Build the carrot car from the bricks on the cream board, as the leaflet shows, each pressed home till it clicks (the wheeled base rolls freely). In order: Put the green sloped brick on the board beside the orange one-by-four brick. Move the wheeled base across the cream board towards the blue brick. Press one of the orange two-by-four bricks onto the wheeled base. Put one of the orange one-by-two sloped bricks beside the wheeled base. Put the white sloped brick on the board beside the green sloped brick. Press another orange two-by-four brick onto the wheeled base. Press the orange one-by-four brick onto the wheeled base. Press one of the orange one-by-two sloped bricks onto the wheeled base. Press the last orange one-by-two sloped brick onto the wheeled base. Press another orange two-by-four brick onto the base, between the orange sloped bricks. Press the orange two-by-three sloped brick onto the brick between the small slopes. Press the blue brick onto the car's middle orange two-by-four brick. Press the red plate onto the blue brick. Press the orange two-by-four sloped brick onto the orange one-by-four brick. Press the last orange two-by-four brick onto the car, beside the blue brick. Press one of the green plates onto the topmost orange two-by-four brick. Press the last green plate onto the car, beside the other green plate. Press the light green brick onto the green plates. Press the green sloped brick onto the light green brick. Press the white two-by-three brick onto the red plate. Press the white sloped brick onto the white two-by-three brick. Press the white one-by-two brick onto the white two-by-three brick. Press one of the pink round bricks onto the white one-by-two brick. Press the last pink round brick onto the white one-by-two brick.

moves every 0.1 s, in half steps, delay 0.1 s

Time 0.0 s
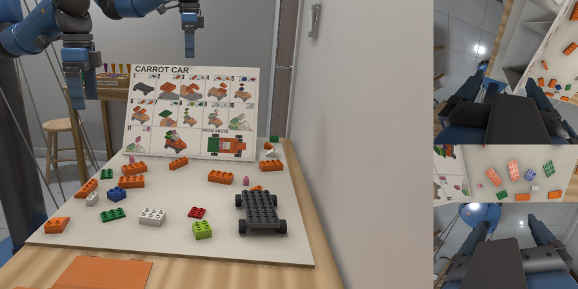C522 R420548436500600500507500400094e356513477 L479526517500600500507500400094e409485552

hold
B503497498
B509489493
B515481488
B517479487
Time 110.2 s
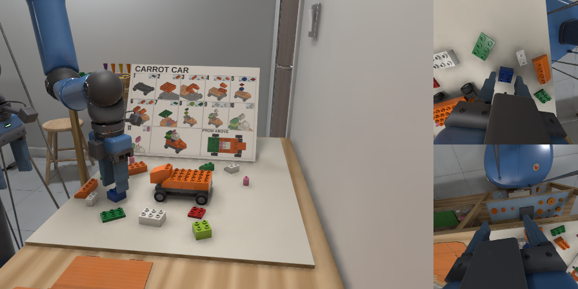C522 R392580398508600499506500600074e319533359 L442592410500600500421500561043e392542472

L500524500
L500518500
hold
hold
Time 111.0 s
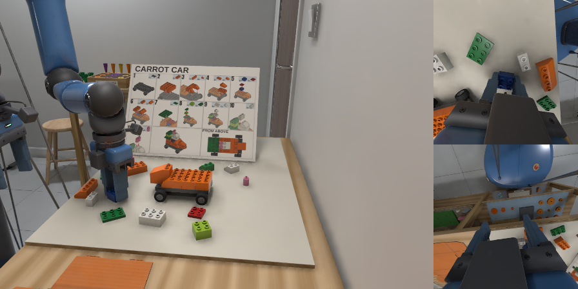C522 R392580398508600499506500600074e319533359 L442597410500600500421500561032e392543472

hold
L500500500
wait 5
L503472497500498500500
R503500503 L512444492500496500500
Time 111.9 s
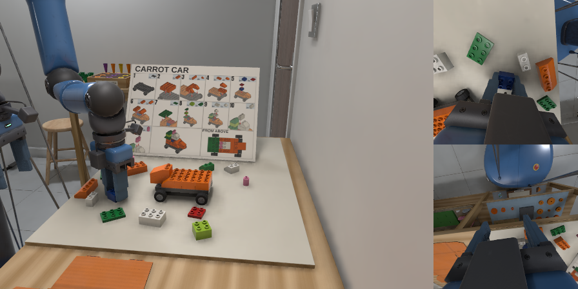C522 R392580398508600499506500600074e319533359 L442597410500600500421500561031e392543472

R518498513 L535428481500490500500
R538498524 L560426470500480500500
R557500535501500498500 L587434469500472500500
R570502545500500496500 L605448477502466501500
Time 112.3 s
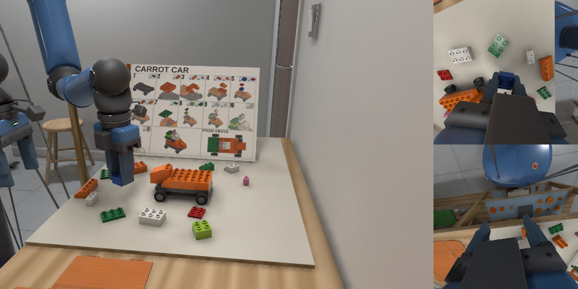C522 R396580401508600499506500600074e323536361 L449583406500600499416501554031e398540466

R580506552500500496500 L616466502502460501500
R583512553501500494500 L616482526500458500500
R573520548499500493500 L598502546498464499500
R555526538499500493500 L575516554501472498500
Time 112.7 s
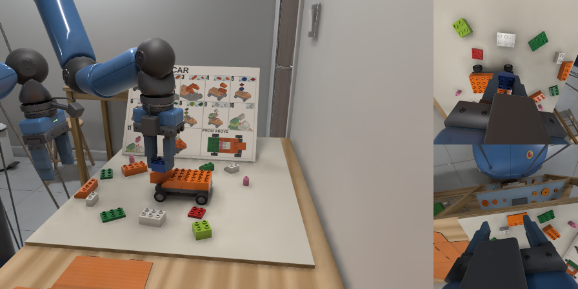C522 R413581411511599499506500600074e340542370 L473575405499600500404499528031e414532457

R535530525 L546528543501482498500
R517530512 L523530526501490498500
R505518502 L508520510
hold
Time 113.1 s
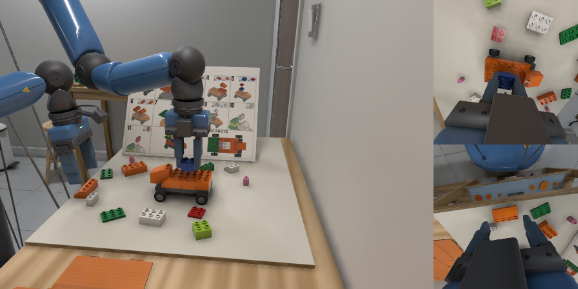C522 R421588417514599499506501600074e347544374 L485580415499600500401499513031e420531459

R500500500501500498500 L500500500500500500500
hold
L499500502
hold
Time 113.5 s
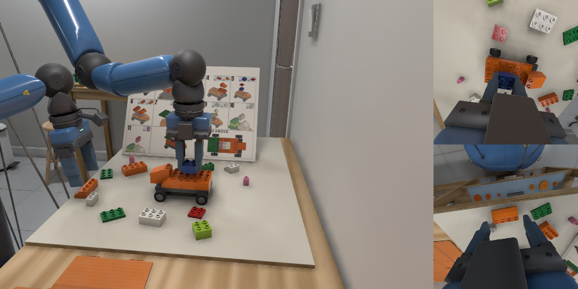C522 R422588417515599499506500600074e347544374 L485581415500600500401500512031e420531460

hold
L501504498
L503510499
L502512501498500499500
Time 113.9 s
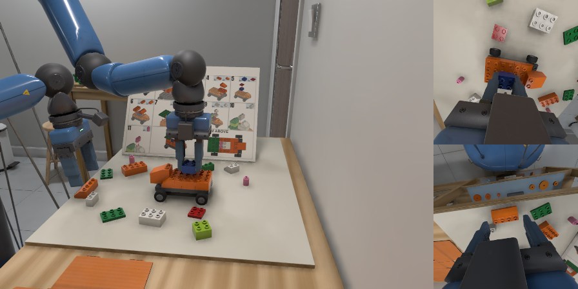C522 R422588417515599499506500600074e347544374 L485581415500600500401500512031e420531460

L502510501
L499506497
L498504495
L498508495
